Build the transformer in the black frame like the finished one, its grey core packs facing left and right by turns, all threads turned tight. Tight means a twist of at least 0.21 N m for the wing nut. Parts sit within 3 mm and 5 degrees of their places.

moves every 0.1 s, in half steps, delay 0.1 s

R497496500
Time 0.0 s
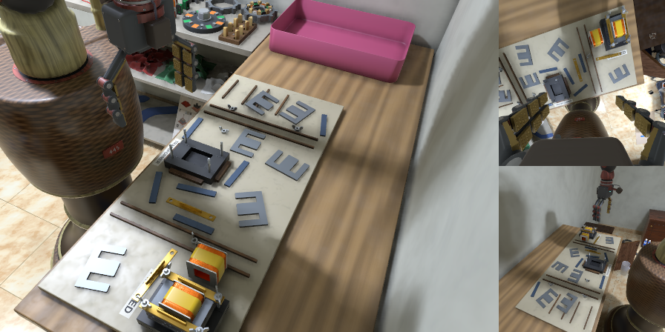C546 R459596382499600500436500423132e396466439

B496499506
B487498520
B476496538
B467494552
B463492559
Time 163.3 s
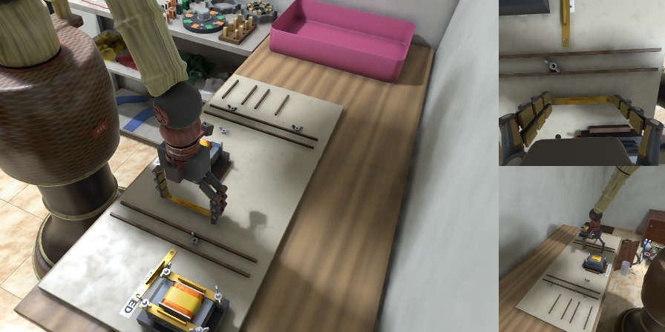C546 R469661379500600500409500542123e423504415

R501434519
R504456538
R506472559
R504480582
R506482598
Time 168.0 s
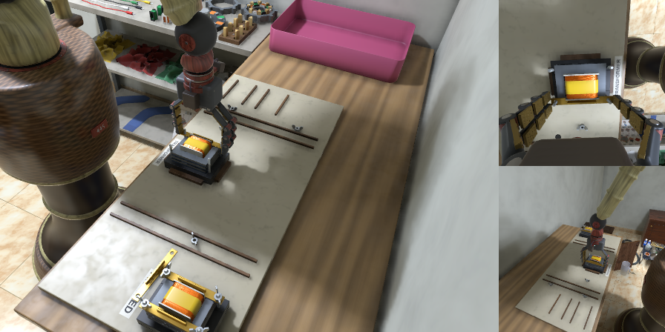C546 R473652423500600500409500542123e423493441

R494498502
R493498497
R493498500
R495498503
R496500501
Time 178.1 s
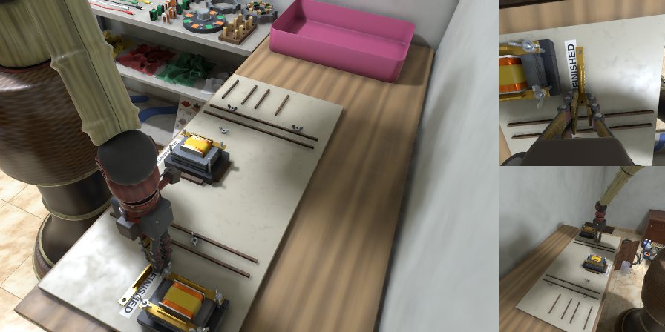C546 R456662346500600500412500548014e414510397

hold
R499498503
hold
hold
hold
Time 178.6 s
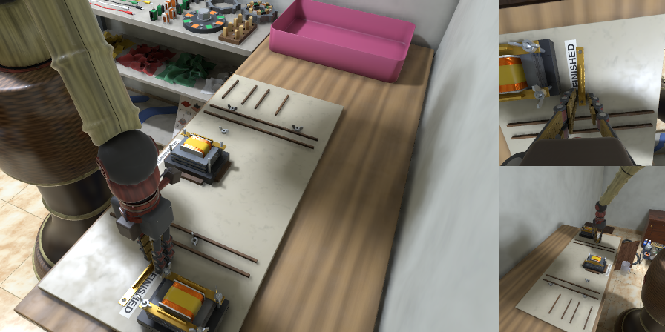C546 R456662346500600500412500548024e414510397

R499482503
R499464503
R499438503
R497420502
R497412499500492500500
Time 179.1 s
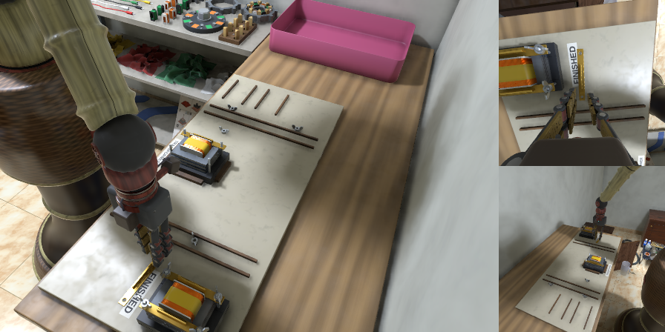C546 R456653346500600500412500548024e412506400

R496422498500478500540
R496448493500460500540
R493474490501442502540
R492492488501428502540
R492496484500420500540
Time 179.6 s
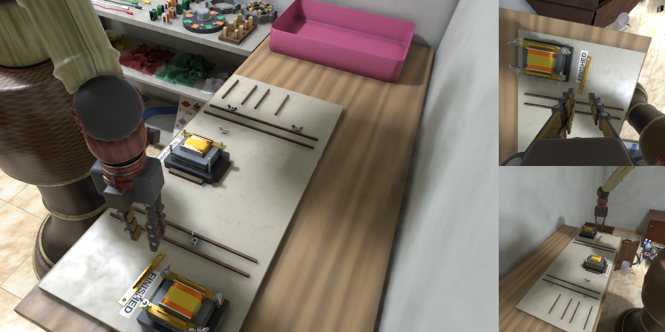C546 R455639344500600500401500515033e407497404

R488496486498416501540
R488494486498414501540
R488494486500416500540
R490498485500418500540
R491506487498424501540
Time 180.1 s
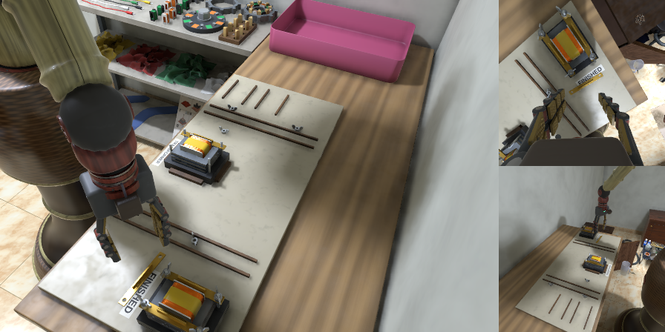C546 R452639340500600501419500441076e406498402

R493518490498436501540
R495540496500458500540
R496558498500476500532
R497562499
R498556501
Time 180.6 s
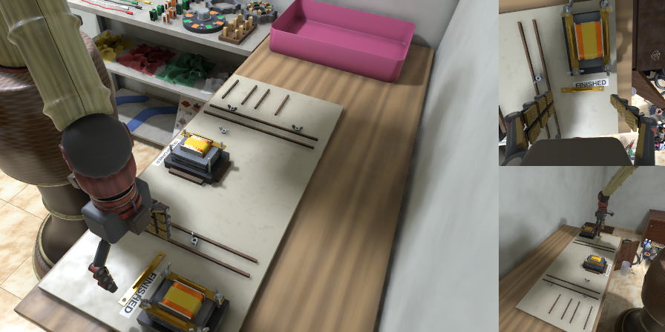C546 R451649337499600501452500412120e408504397

R498540504
R498524504499500498500
R499508503
R499500503
R499496503
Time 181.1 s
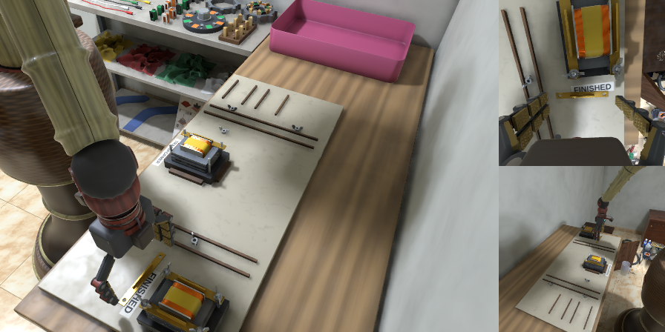C546 R451658337500600501452500412131e410510394

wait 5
R498506501
R498518501
R497528502
R499530503
R499524503
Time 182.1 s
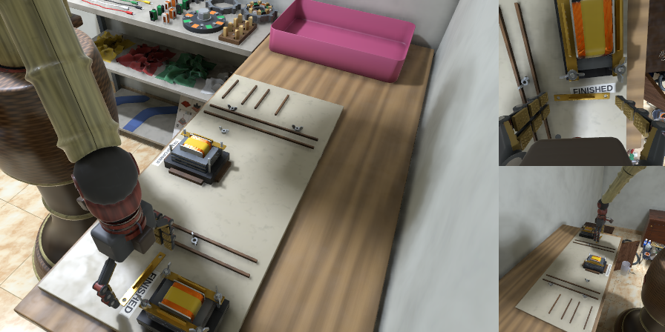C546 R451662337500600501452501413131e411513393

R499514503
hold
R498500504
hold
hold
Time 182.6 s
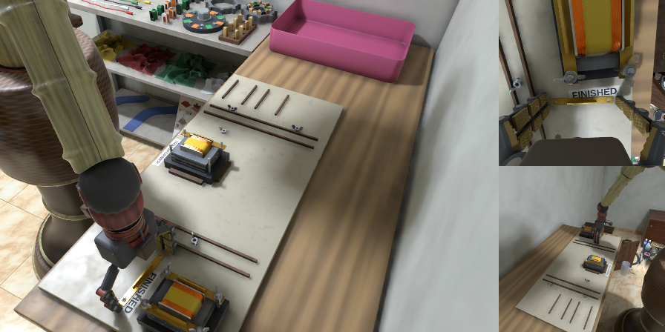C546 R451666337500600500452500412131e412516391

R500496500500500500481
Re509498492
hold
R498496504
hold
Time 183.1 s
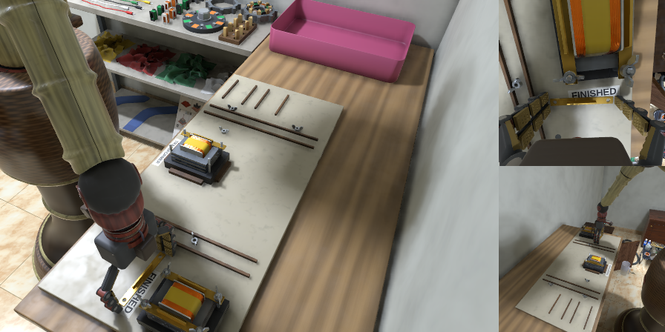C546 R451666337500600500452500413127e412515391

hold
hold
hold
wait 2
R499488503
R499470503
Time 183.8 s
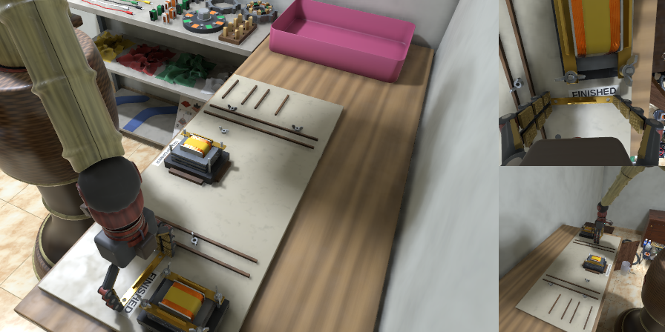C546 R451666337500600500452500413123e412515391

R498438501
R498418504
R499420513500506500500
R504436527500514500500
R511460548500528500500
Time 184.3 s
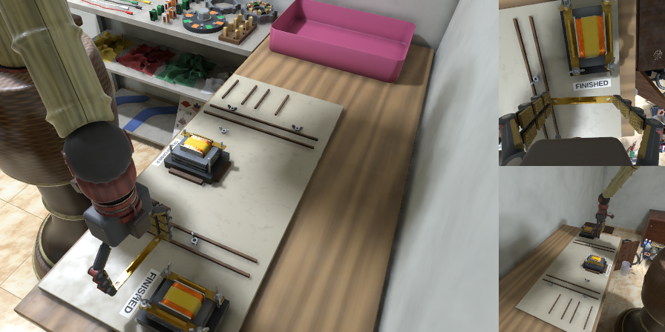C546 R451650339500600500449500414123e409505396

R517478571501540502500
R519488593501552502500
R522488604500560500500
R522486608502564499500
R522486608502564499500
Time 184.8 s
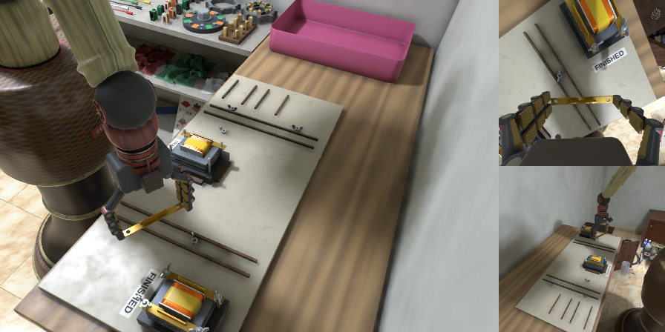C546 R456645360500600499416499445123e410496409

R522488608502564499500
R522488608502564499500
R521488609502564499500
R522488608502562499500
R521488602503558498500
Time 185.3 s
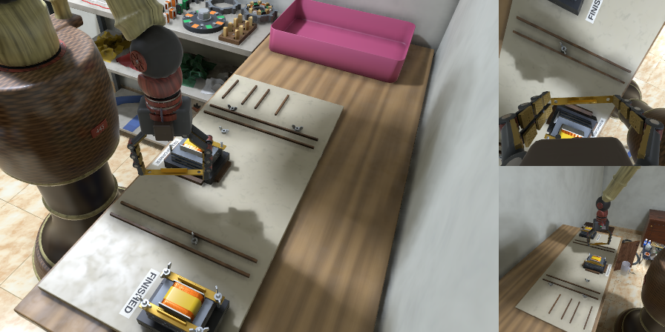C546 R462643389500600499400500503123e412489425

R518492591503554498500
R514506570502544499500
R508520548503530501500
R504524524503516501500
R502520506502506499500
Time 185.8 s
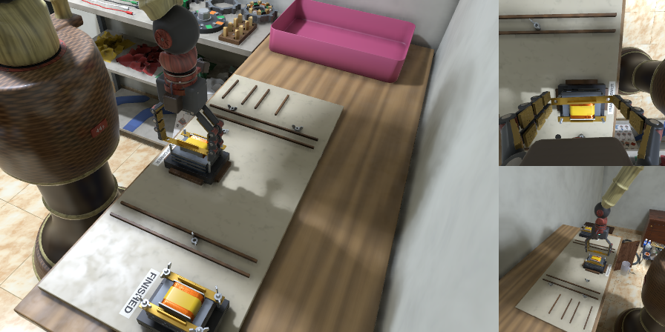C546 R466645409499600500409499541123e415488435

R497510499
hold
hold
hold
hold
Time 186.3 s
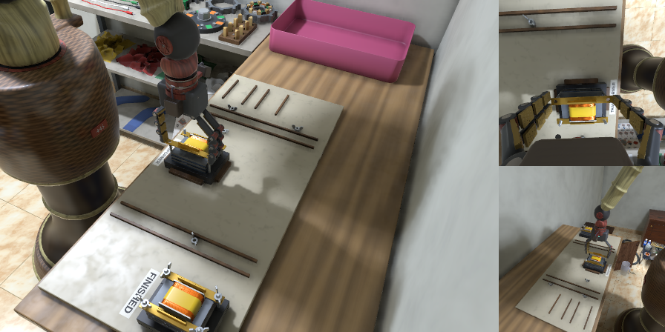C546 R466647409500600500409500542123e416489435

hold
R499498498
R498498497
hold
hold
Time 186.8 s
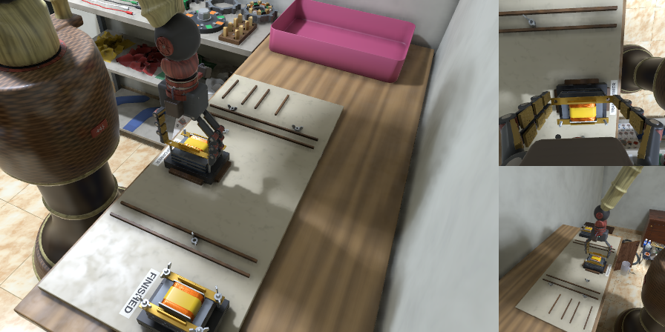C546 R466647409500600500409500542123e417490435

R497496499
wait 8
R498498501
R498500501
R497502499
R497502499
R497502499
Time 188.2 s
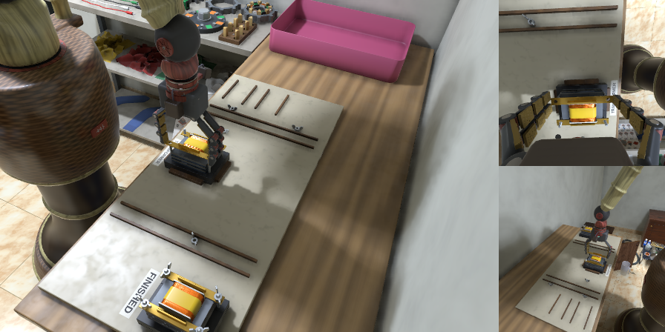C546 R466648409500600500409500542123e417490435

hold
R497500499
hold
hold
hold
R498506501
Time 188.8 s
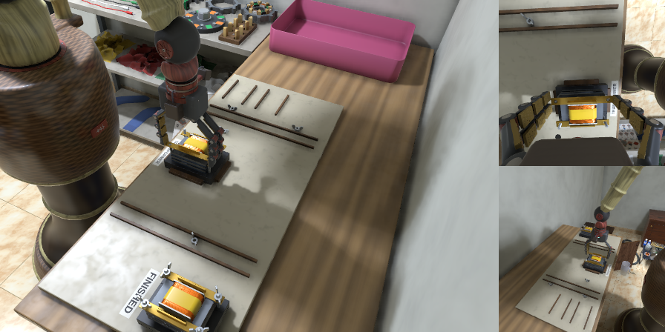C546 R466649409500600500409500542123e417490434

R497512499
R497514499
R499512498
R498506497
Re510498491
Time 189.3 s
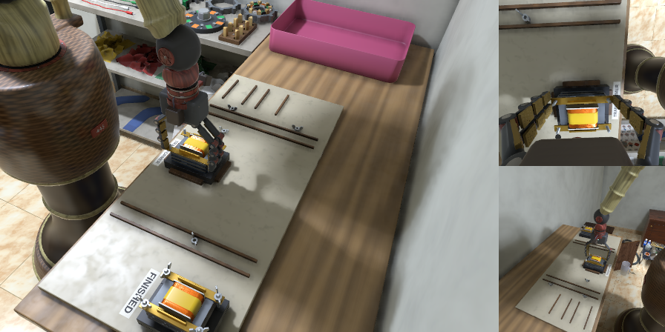C546 R466652409499600500409500542123e419493433

R497498502
R496498505
R494498502
R492498498
R493500500
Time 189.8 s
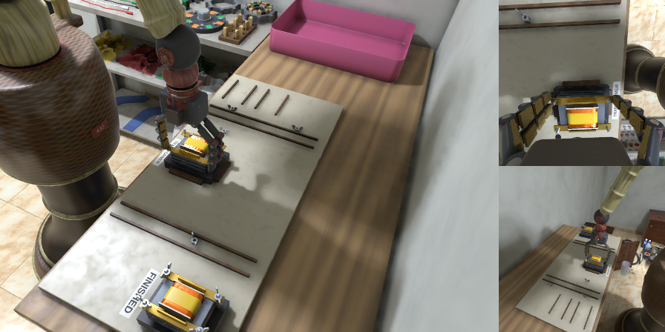C546 R466652409500600500409500542123e420492433

R494500506
R495500503
R495500496
R499500498
R501500502
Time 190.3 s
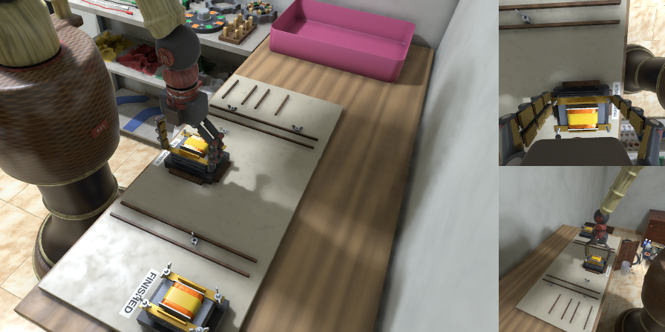C546 R466652409499600500409500542123e420492433

R502500499
R501500494
R502500496
R503500501
R500500500
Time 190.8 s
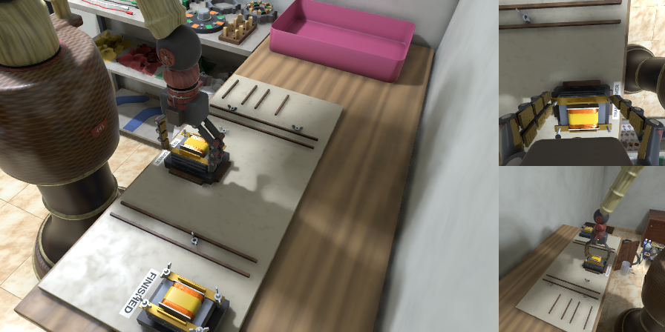C546 R467652409499600500409499542123e420493433

R498502497
R496502498
R496500501
hold
hold
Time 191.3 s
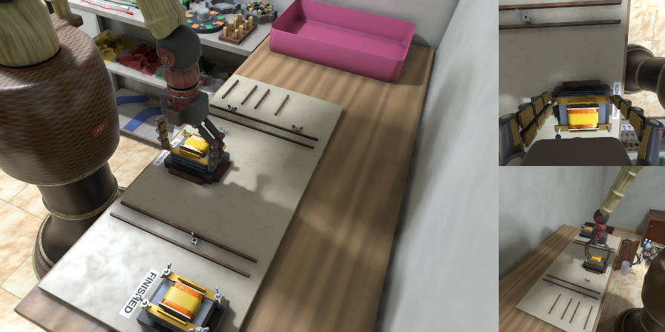C546 R467652409499600500409500542123e420493433

R496502501500500500510
R496502501500500500507
hold
hold
hold
hold
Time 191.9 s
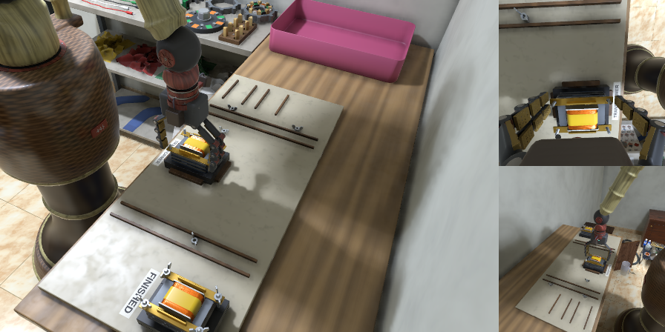C546 R466653409499600500409499542130e420493433

hold
hold
R499484498
R499468498
R497452499
R496446498
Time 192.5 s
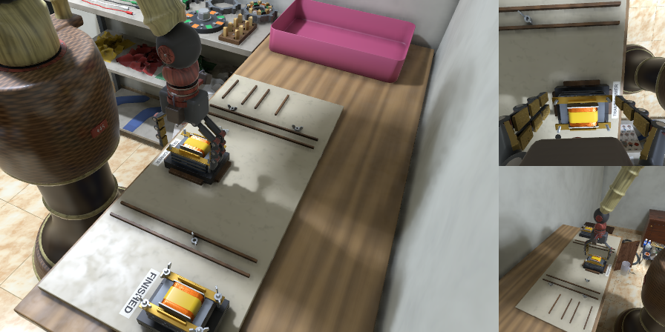C546 R467650409500600500409500542130e419491434

R500456486502494499500
R503474469500486500460
R507488442500474500460
R509496421500462500460
R511498406500456500500
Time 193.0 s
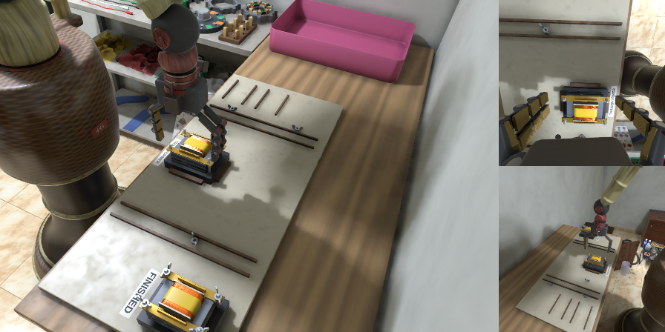C546 R467641402500600500405500532130e414487433

R509498400498454501460
R510496397497452499460
R511496398499452498460
R512496403499456498460
R512498410497458499460
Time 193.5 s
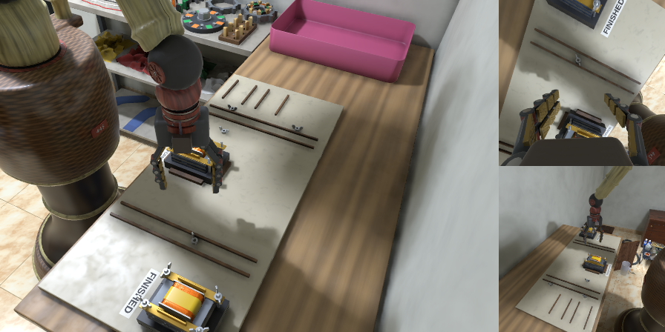C546 R471642375500600501401500489090e416494419

R508508430497466499460
R506518448497474499460
R503534472497486499460
R500544490497494499462
R498540501
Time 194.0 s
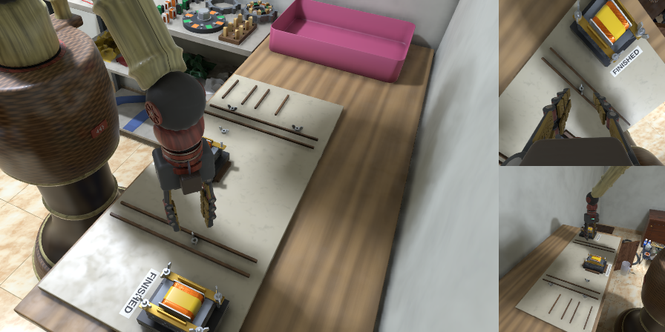C546 R474646358500600501408500462045e419502408

R499524503
R499508503
hold
hold
hold
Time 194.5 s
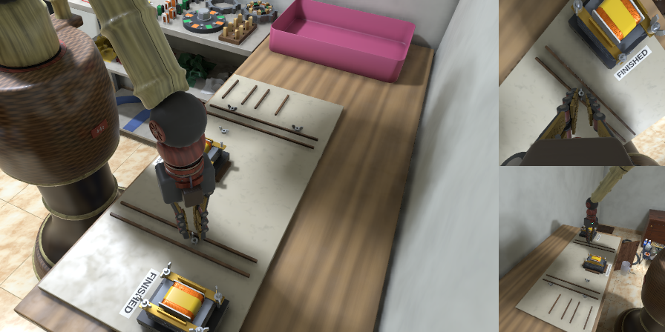C546 R473653357500600500408500461016e421506406

hold
R499496506
hold
hold
R499496503
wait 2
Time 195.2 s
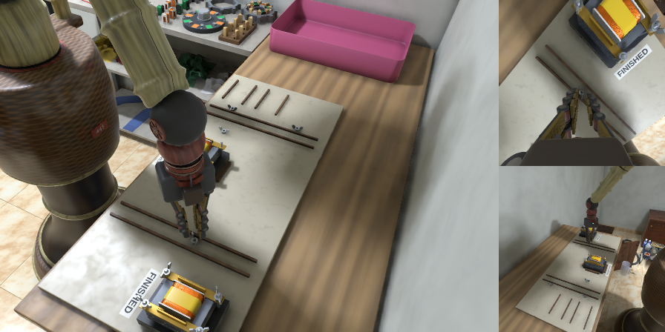C546 R474653358500600500408500461016e421506407

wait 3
R499504503
R499512503500502500500
R499520503
R498524501500502500500
R497520502
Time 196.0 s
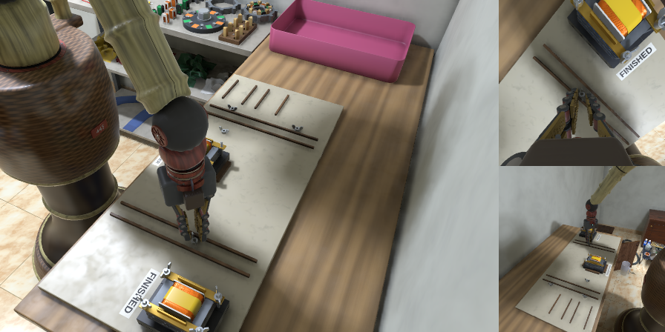C546 R474656358500600500407500462016e422508406

R497510502
R499502503
hold
hold
R498496501500500500484
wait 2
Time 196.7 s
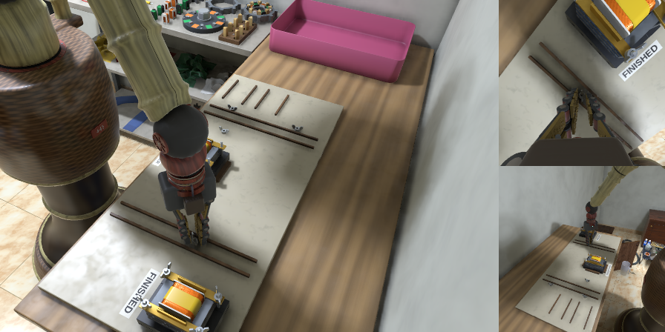C546 R474659358500600500407500463016e423510405

hold
hold
hold
hold
hold
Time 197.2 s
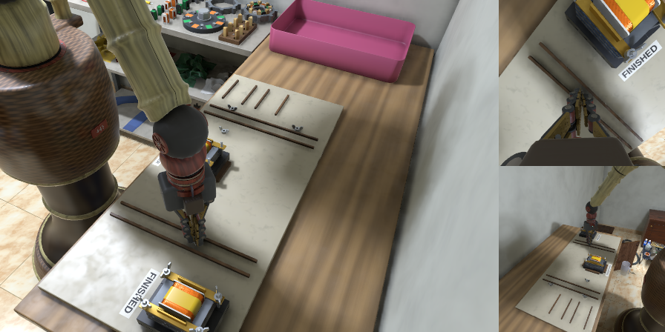C546 R474659358500600500407500463002e423510405

hold
hold
R499484503
R499466503
R499440503
R498424504
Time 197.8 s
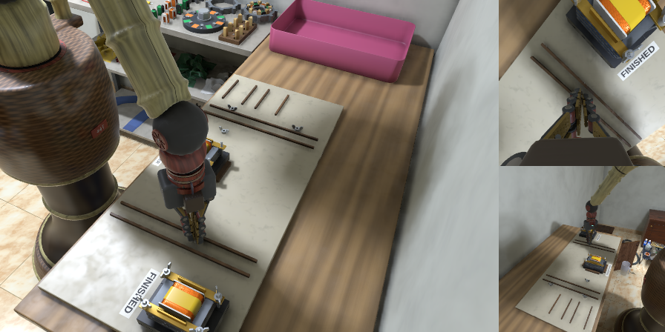C546 R474656358500600500407500463002e422508406

R493426512500504500500
R491438523500508500500
R485460546501514502500
R480476567501522502500
R472488587500528500500
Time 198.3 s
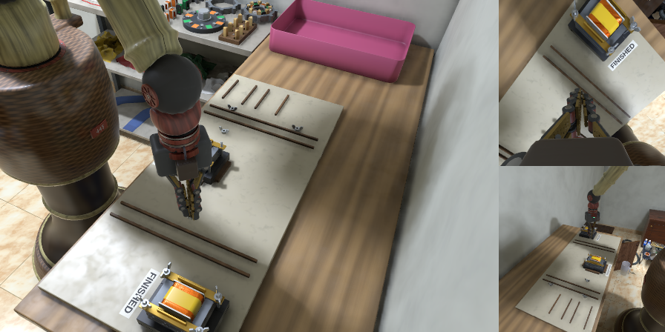C546 R472640363500600500405500468002e416496413

R467486597500532500500
R464486604503534501500
R465484601503534501500
R465488601503534501500
R466488600502534499500
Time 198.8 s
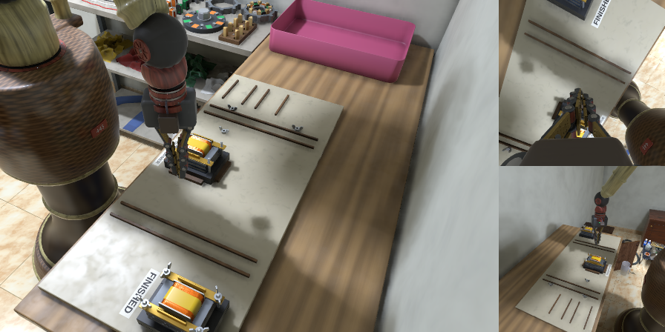C546 R463637388500600500400500497002e410486428

R466488593503532501500
R471490582503528501500
R478504563503520501500
R483520546503514501500
R490526524502508499500
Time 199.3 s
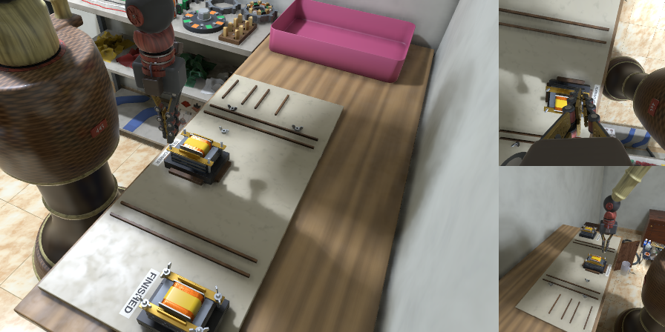C546 R456636411500600500403500524002e404480440

R497522507500504500500
R497510499
hold
hold
hold
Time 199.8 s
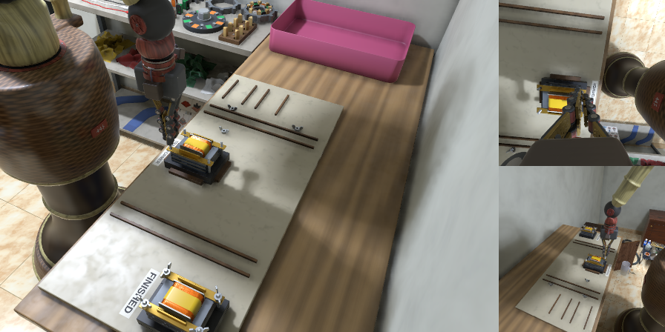C546 R455641415500600500404499528002e406482440

hold
R498498497
hold
hold
hold
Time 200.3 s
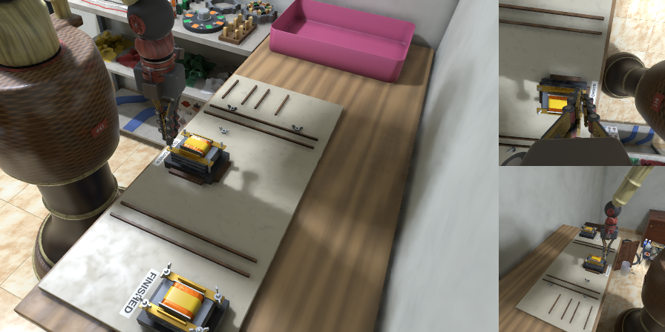C546 R454641414500600500404500528002e406482440

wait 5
R497498499
hold
R497500499
R497502499
R497504499
R497502499
R497502499
